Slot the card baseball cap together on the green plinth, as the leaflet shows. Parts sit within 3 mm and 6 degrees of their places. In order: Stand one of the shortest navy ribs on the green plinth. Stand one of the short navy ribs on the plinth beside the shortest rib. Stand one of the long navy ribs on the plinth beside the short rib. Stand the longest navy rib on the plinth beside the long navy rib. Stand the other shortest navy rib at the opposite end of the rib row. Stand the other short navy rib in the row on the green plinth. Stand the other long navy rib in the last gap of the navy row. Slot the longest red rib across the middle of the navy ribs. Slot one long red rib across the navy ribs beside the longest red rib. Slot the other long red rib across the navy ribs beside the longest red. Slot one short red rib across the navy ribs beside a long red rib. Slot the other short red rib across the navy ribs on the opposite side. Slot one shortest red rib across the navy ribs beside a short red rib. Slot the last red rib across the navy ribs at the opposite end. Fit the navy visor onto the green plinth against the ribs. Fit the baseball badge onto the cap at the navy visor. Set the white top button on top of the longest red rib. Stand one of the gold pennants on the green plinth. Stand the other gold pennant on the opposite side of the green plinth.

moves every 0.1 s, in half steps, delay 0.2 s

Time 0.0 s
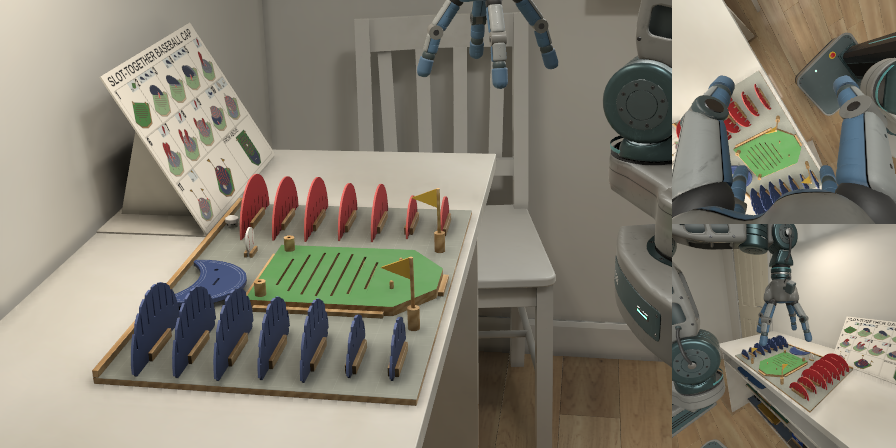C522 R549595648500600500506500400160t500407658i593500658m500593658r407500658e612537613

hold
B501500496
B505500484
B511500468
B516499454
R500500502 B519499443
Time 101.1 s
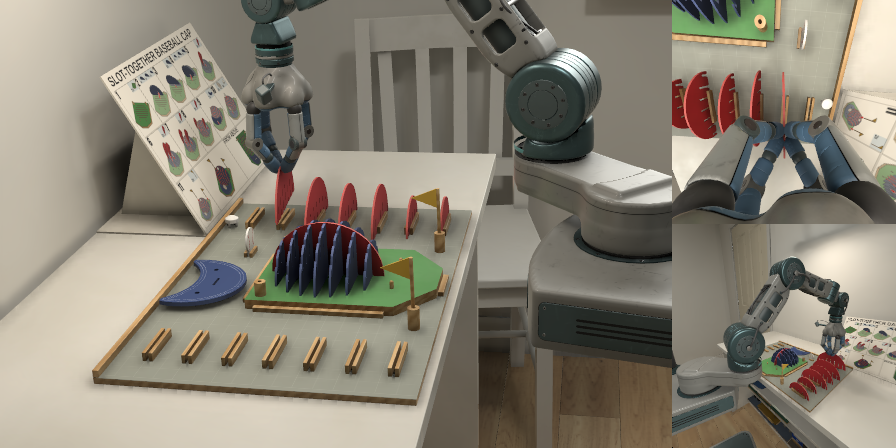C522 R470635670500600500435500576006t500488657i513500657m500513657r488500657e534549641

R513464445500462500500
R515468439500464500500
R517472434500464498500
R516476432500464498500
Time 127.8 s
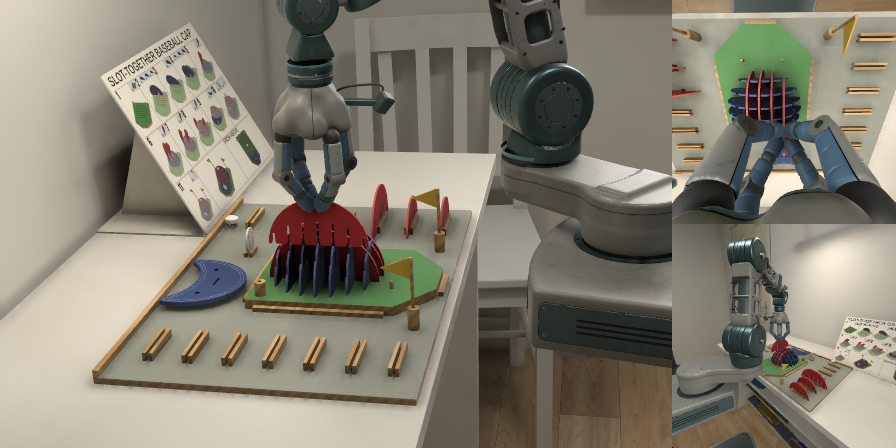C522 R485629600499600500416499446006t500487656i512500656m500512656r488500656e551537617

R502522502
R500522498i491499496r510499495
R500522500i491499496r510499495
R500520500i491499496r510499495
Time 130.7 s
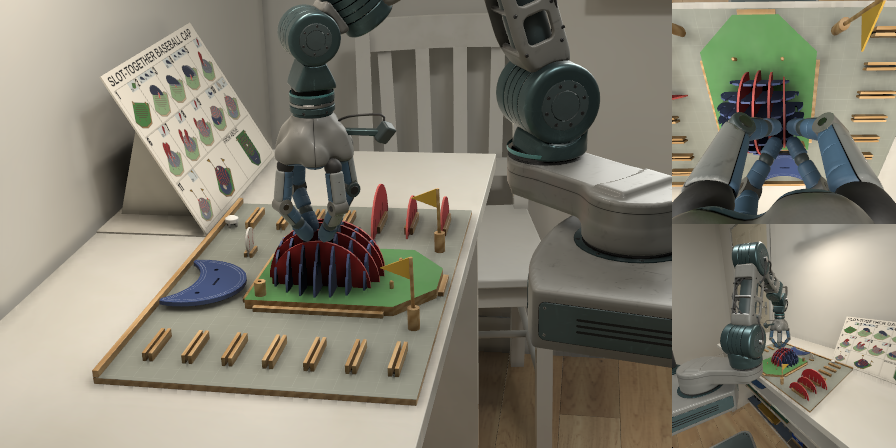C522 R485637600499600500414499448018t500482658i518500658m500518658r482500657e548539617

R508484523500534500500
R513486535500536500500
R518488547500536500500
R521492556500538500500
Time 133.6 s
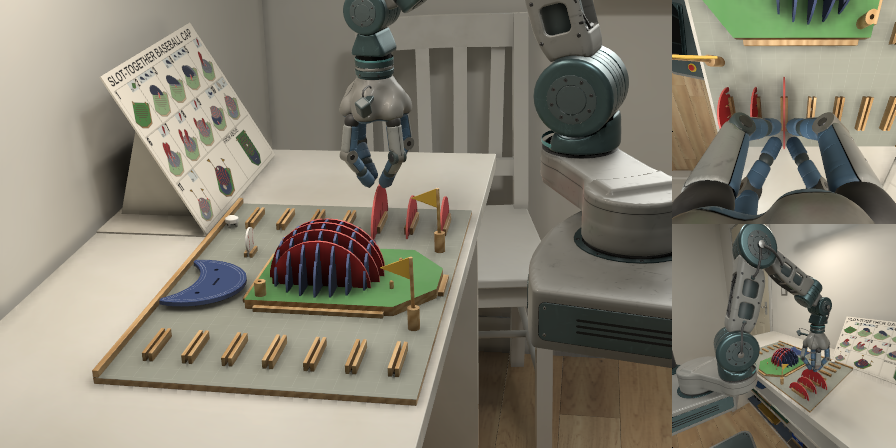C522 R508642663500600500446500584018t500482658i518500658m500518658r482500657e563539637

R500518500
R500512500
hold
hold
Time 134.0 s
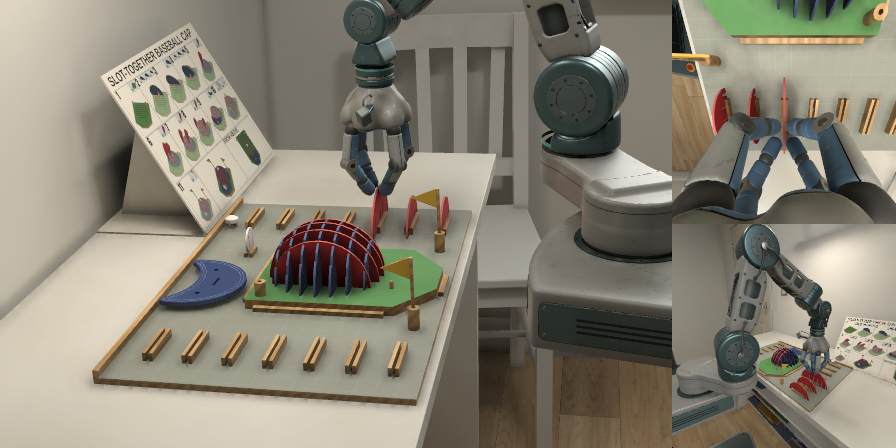C522 R508646663500600500446500584018t500482658i518500658m500518658r482500657e561539638

Rt500505500i495500500m500494500r504500501
hold
Rt500506500i495500500m500494500r505500500
Rt500506500i494500500m500494500r506500500
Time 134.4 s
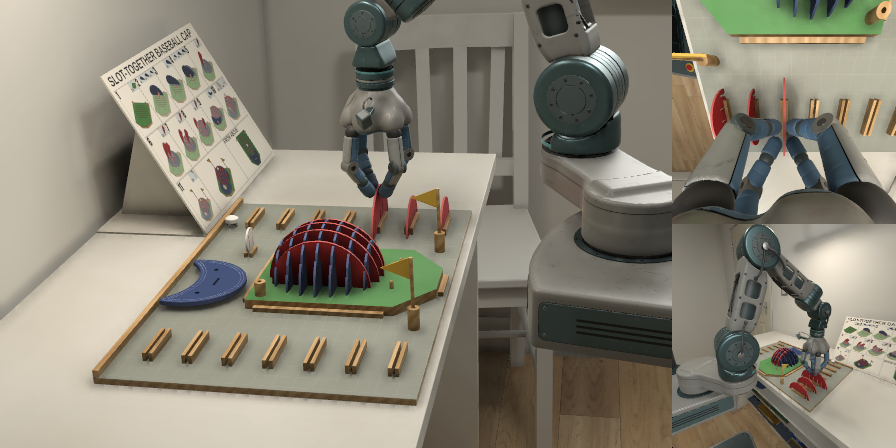C522 R508646663500600500446500584011t500485658i515500658m500515658r485500658e561539638

Rt500502499i497500499m500497499r503500499
Rt500504497i493500496m500492495r507500496
Rt500507495i488500493m500488492r511500493
Rt500508495i487500492m500487492r513500492
Ri488500493r512500493
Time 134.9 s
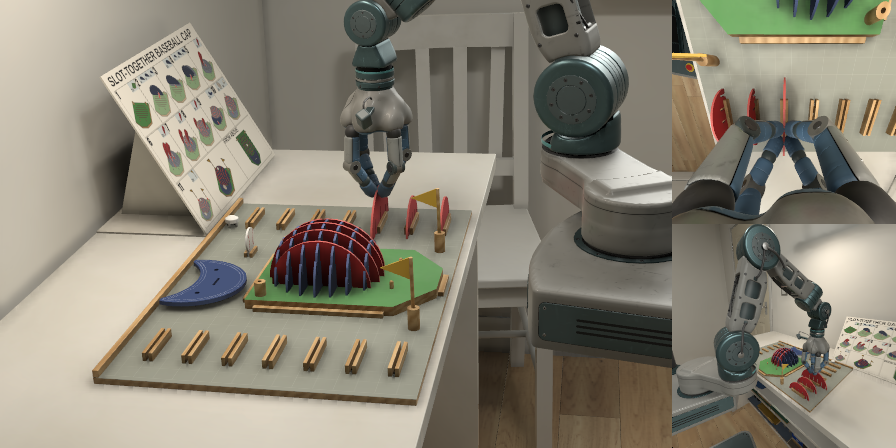C522 R508646663500600500446500584006t500487657i513500657m500512658r487500657e561539638

R500496500i489500494r511500494
R500492500
R500488500
R500486500
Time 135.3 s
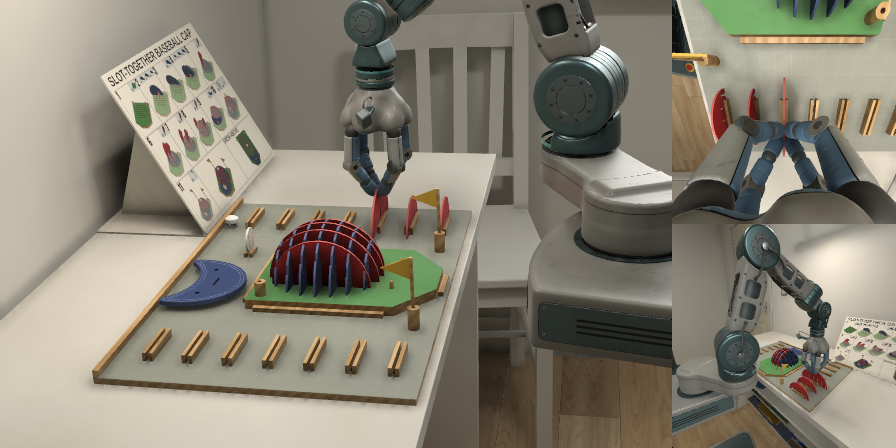C522 R508645663500600500446500584005t500488657i512500657m500512657r488500657e562539637

R500486500
R498486496
R495488490500490500500
R493488485500480500500
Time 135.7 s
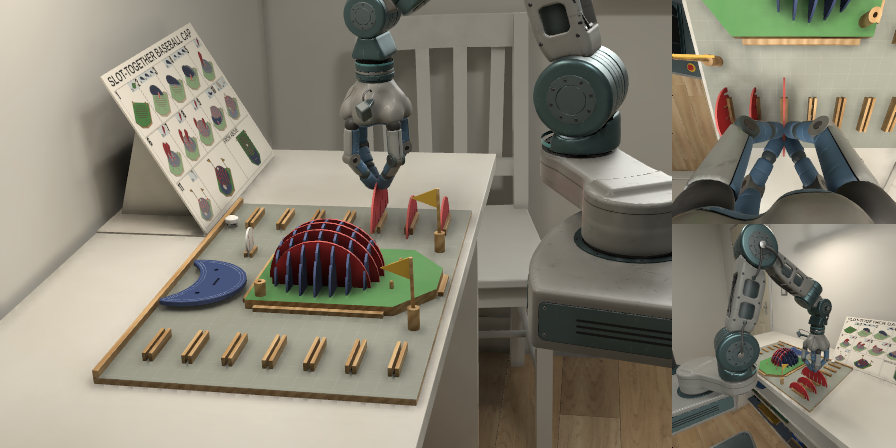C522 R508642663500600500446500584005t500488657i512500657m500512657r488500657e563538637

R492488479500472500500
R490488473500466500500
R487486469500462500500
R485484465500462500500
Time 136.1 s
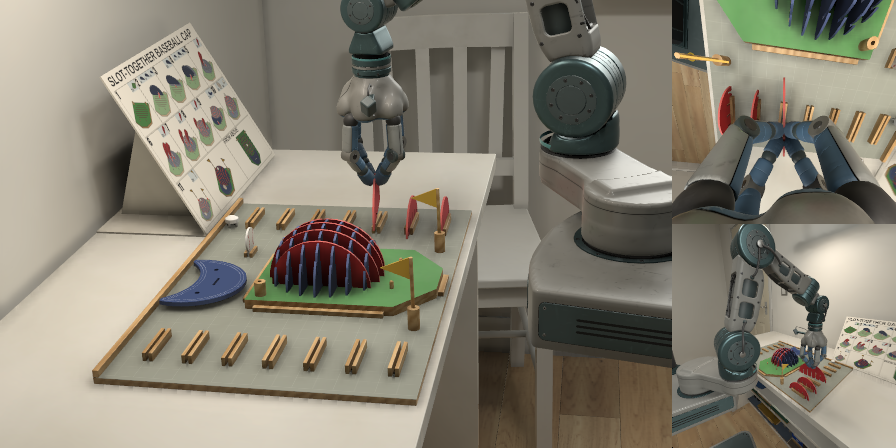C522 R506639658500600500430500572005t500488657i512500657m500512657r488500657e564538635

R483482461500464500500
R480480457500464498500
R480480456500464498500
R480482456500464500500
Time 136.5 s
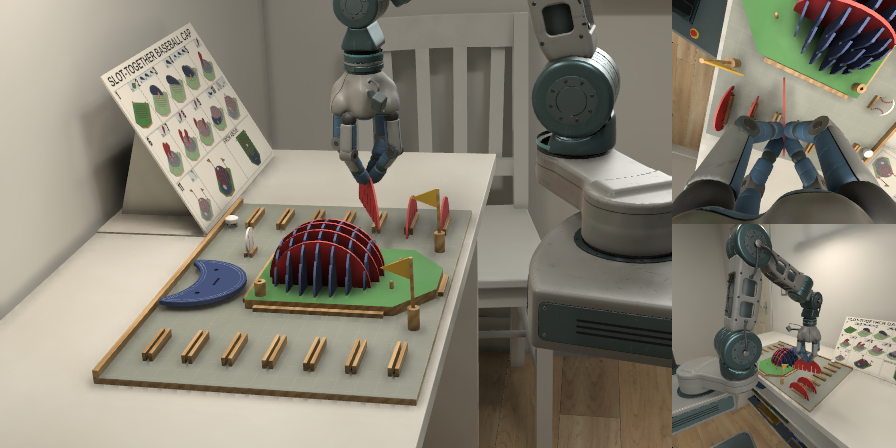C522 R502636650500600500413500550005t500488657i512500657m500512657r488500657e564537632

R480482454500462500500
R480480454498462500500
R480480456498464500500
R482482457500464500500
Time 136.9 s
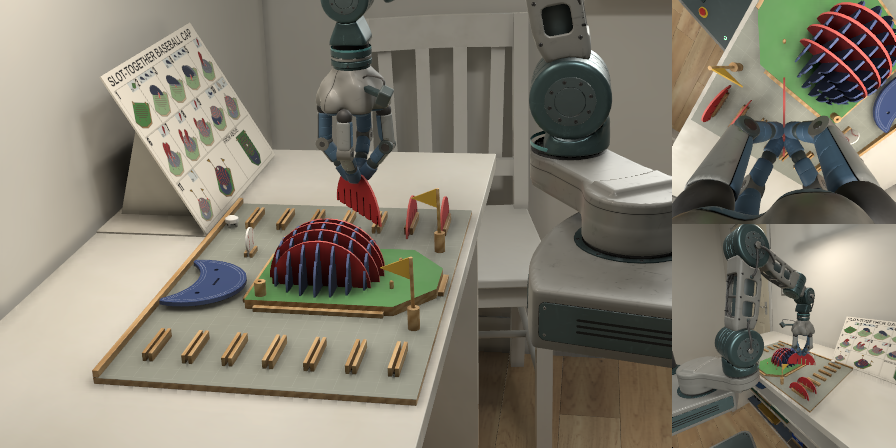C522 R498631640500600500403500523005t500488657i512500657m500512657r488500657e563537629

R482484457500464500500
R483484459500464500500
R485484463500462500500
R485486467500462500500
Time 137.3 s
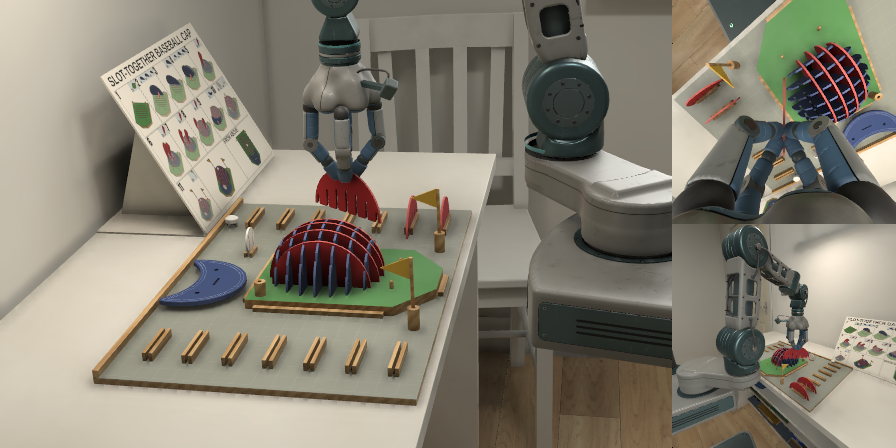C522 R494628631500600500400500496005t500488657i512500657m500512657r488500657e562537627

R488490471500464500500
R488490473500464500500
R490490477498464500500
R490494481498464500500
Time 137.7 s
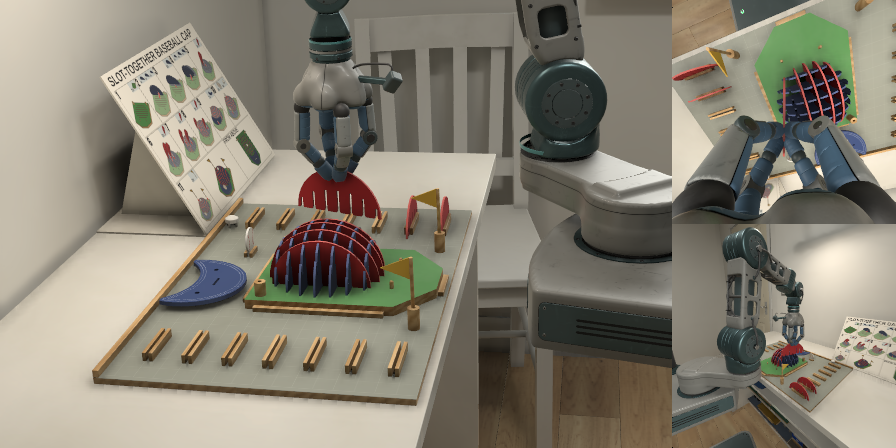C522 R491625624500600500405500469005t500488657i512500657m500512657r488500657e560537625

R493496485500470500500
R495498486500476500500
R497500492500486500500
R498504496
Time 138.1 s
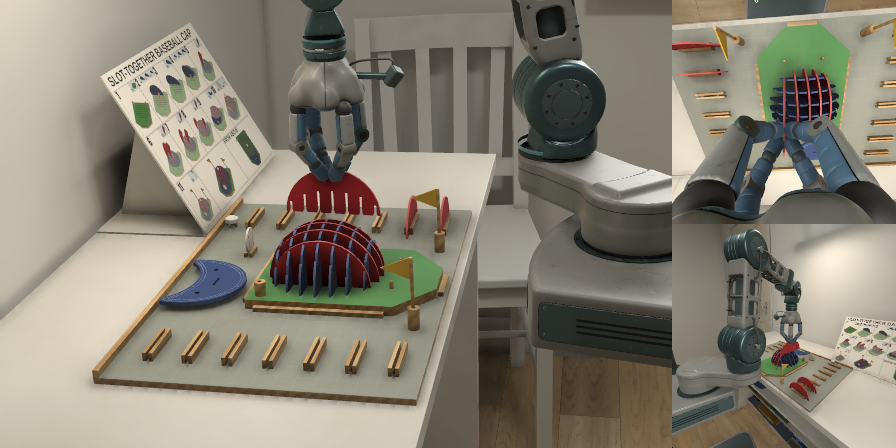C522 R490624621500600500415500448005t500488657i512500657m500512657r488500657e559537625

hold
hold
hold
hold
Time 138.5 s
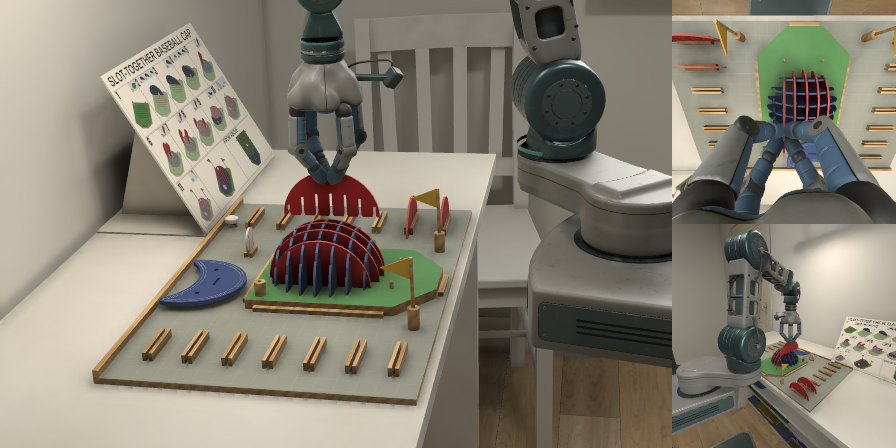C522 R490625620500600500416500446005t500488657i512500657m500512657r488500657e558537624

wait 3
R500502500
R500504500
R500504500500498502500
R500506500
R500512502
R500518500
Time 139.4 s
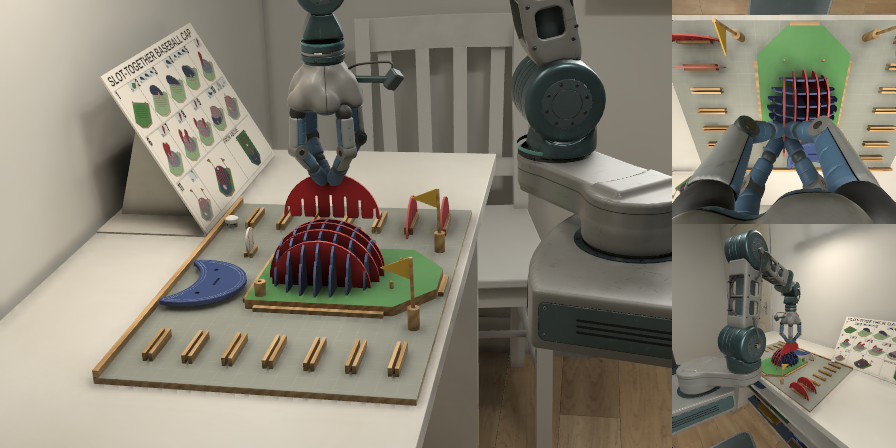C522 R490625620499600500416499445005t500488657i512500657m500512657r488500657e558537624

R500520500
R500520500
R500522500
R500522500
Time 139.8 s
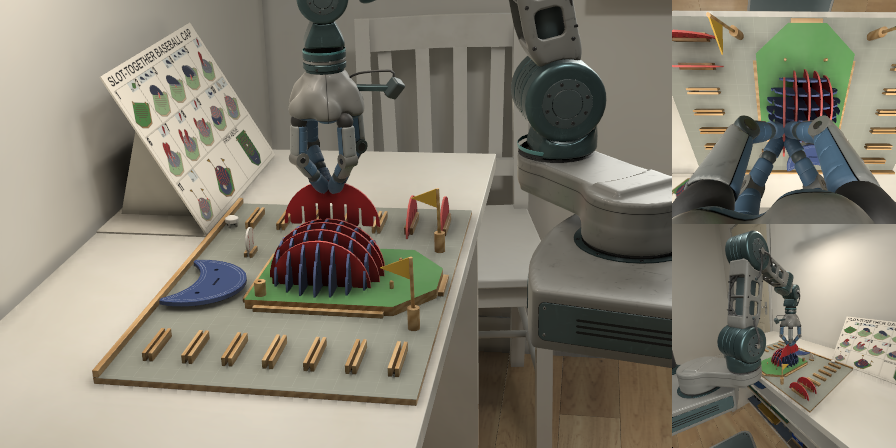C522 R490629620499600500416499445005t500488657i512500657m500512657r488500657e557537624

R502522500
R500522500
R500522500t500506497i488500493
R500520500
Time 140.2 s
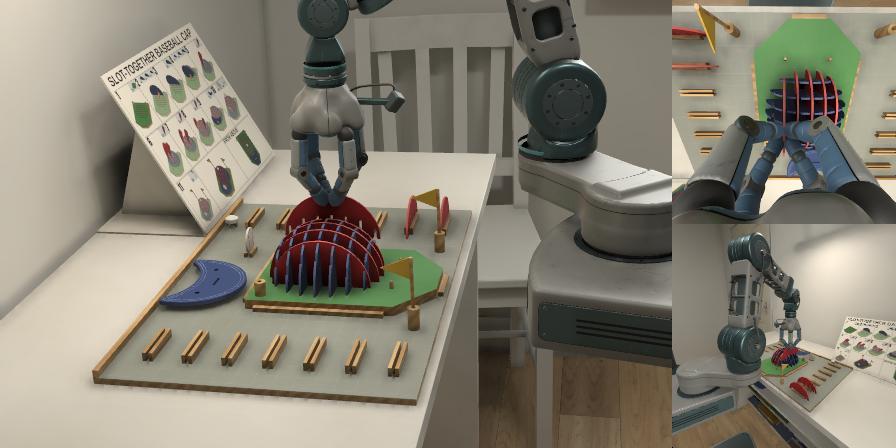C522 R490634620499600500416499445005t500488657i512500657m500512657r488500657e555538624

R502512500
hold
hold
hold
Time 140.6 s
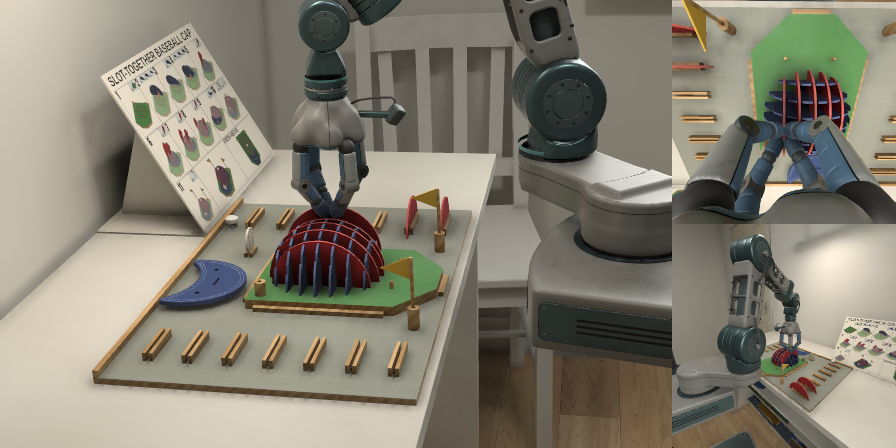C522 R490638620499600500416499445005t500488657i512500657m500512657r488500657e554538624

Rt500503499i494500497m500494497r505500498
Rt500499500i500500501m500501500r501500500
Rt500498500i502500500m500502500r498500500
Rt500496500i504500500m500504500r496500500
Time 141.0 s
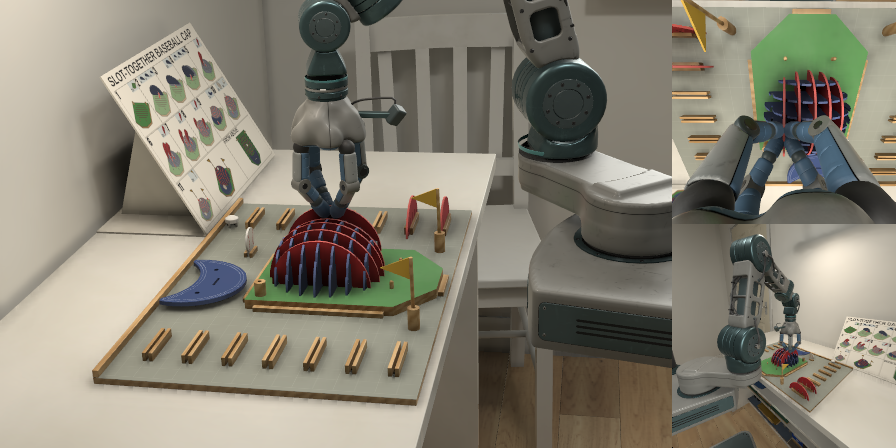C522 R490637620499600500416499445006t500487657i513500657m500512657r487500657e554538624

Rr496500499
hold
Rt500499500m500502500r498500500
Rt500499500i501500500
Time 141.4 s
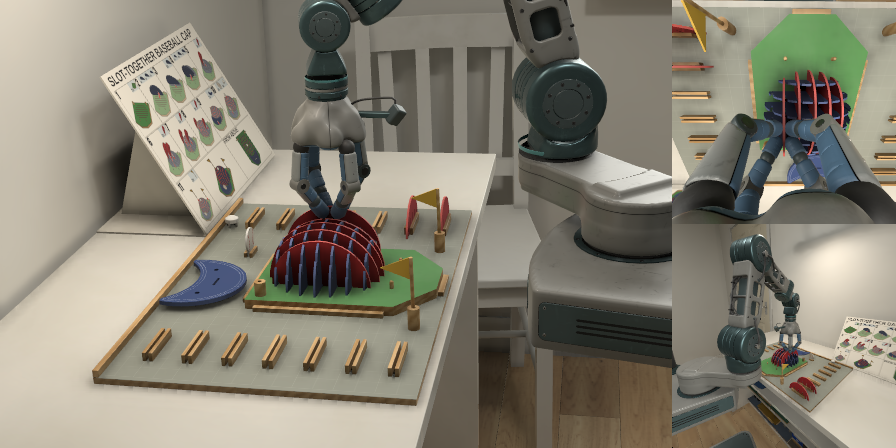C522 R490637620499600500416499445014t500483657i516500657m500516657r484500657e554538624

Rt500499500i501500500
Rt500499500i501500500m500501500
Ri501500500
Rr499500500
hold
R500498502500506500500
R500496504500514500500
R504498506500524500500
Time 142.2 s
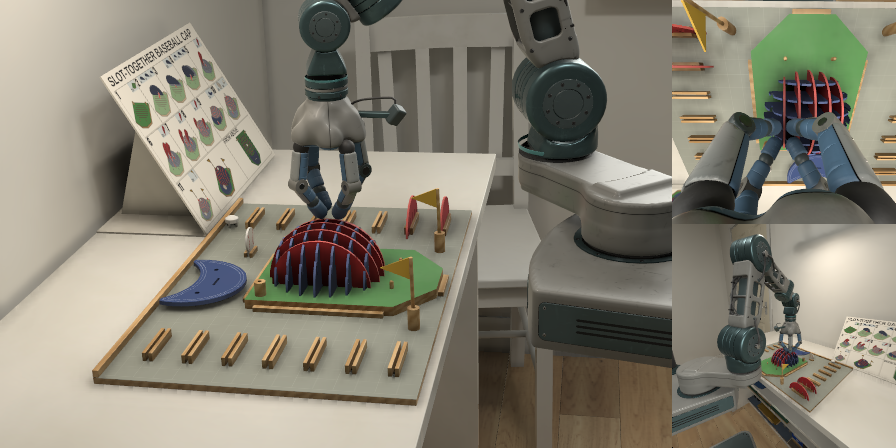C522 R490637620499600500416499446017t500482657i518500657m500518657r482500657e554538624

R509500511500532500500
R516502519500536500500
R520502524500536500500
R523504530500538500500
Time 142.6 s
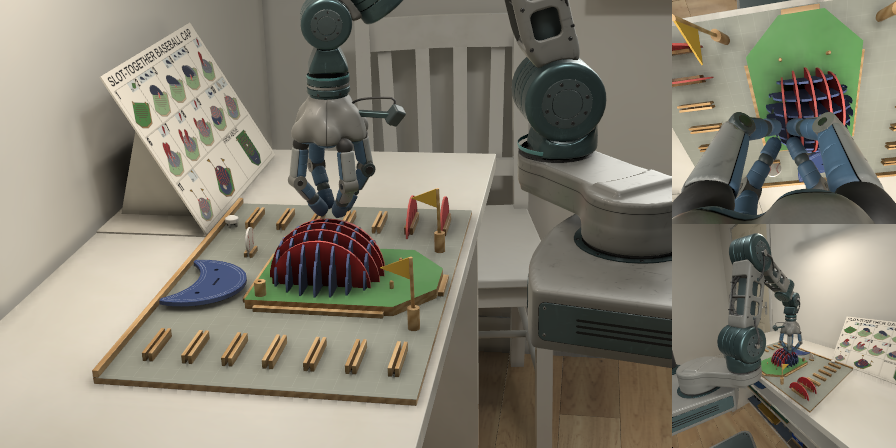C522 R491637622499600500407499463017t500482657i518500657m500518657r482500657e556538625

R527506536500538498500e521502516
R531506540500536500500
R534506543500536500500
R534506543500538500500
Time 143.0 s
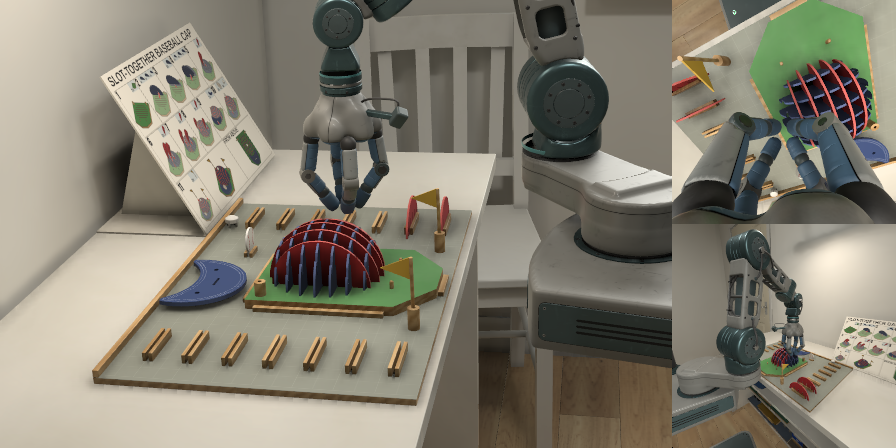C522 R496638629500600500400500490017t500482657i518500657m500518657r482500657e561538628

R536508545500538500500
R536508547500536500500
R536508547500536500500
R536508545500538500500
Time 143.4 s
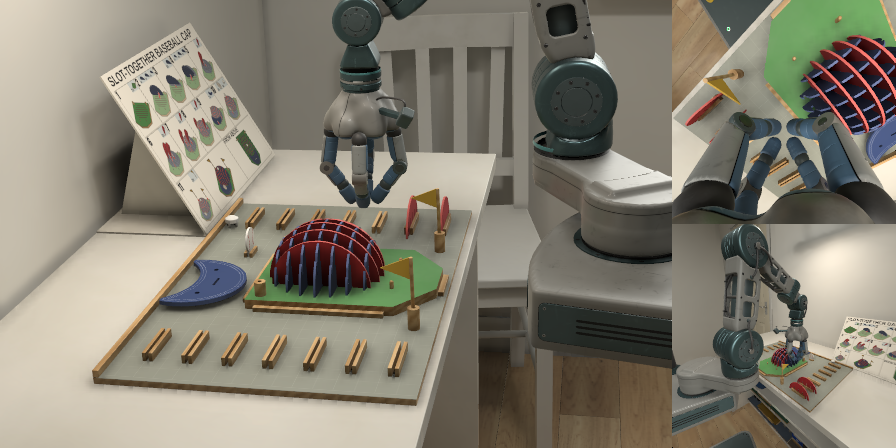C522 R504640639499600500402499519017t500482657i518500657m500518657r482500657e566537630

R536508545500538500500
R534508543500536498500
R529508540500536498500
R527506534500536500500
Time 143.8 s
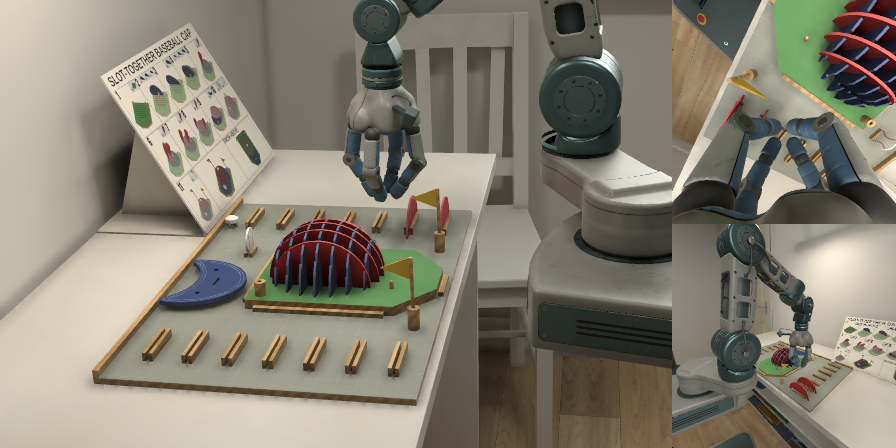C522 R512642649499600500411499545017t500482657i518500657m500518657r482500657e570537632

R525506532500536500500
R522506528500536500500
R518506523500538500500
R514506519500534500500
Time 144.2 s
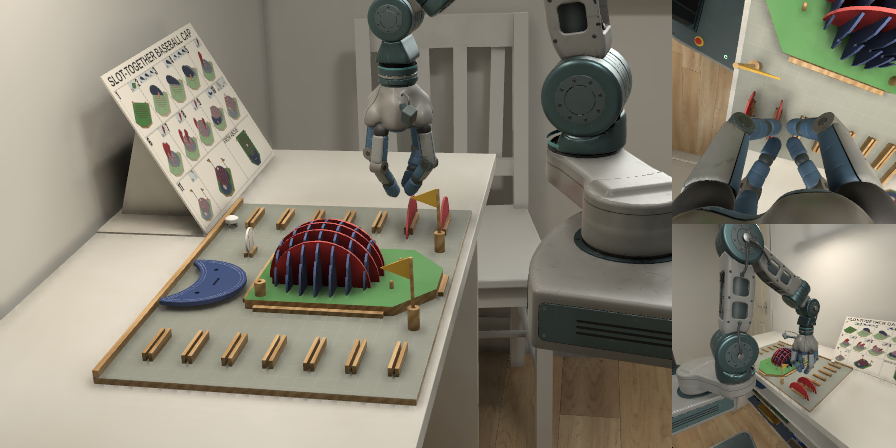C522 R517643656500600500426500568017t500482657i518500657m500518657r481500657e572537634

R511508515500528500500
R507508509500520500500
R502506504
R500506500
